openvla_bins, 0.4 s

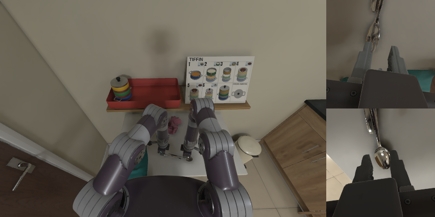R 164 335 886, 0 67 74, 24 -72 65, 30. L -5 320 898, -2 67 74, -21 72 -66, 29. Base. Head 0 48. Camera 960, 0 -67 -74

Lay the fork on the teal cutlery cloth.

128 128 128 128 128 128 83 140 128 133 129 136 136 79 128 128 128 128 128
